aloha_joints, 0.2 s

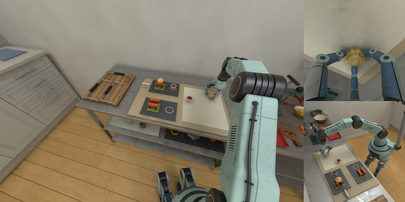R joints 32 45 56 6 70 -16, 535 -332 31, 0 0 -100, 95 -30 0, 46, tips 0 -30 147, 28 17 147, -27 16 146. Torso joints 153. Base. Camera 60 199 581, 66 -9 -75, -14 -99 0
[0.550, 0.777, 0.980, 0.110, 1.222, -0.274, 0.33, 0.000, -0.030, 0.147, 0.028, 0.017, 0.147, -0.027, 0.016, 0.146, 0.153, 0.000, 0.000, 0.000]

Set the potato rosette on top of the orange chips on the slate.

[0.534, 0.720, 1.011, 0.105, 1.246, -0.253, 0.22, 0.000, -0.025, 0.146, 0.023, 0.013, 0.145, -0.023, 0.013, 0.145, 0.153, 0.000, 0.000, 0.000]
